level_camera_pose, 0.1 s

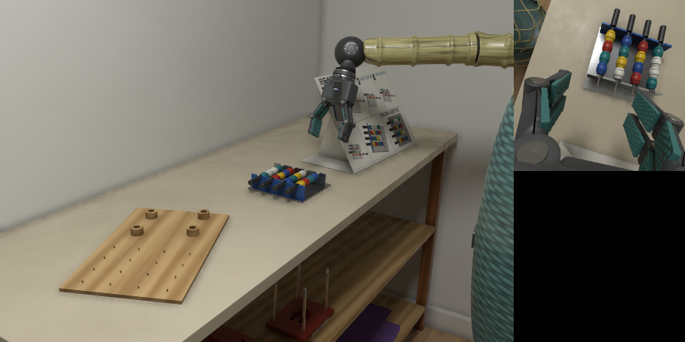R 198 402 1471, -25 90 -35, -82 -1 57, 77. Base. Camera 541, 0 33 94, 100 -1 0
R550601618475590465418499557077 B500500500

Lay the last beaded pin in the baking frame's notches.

R550593618475590465418499557080
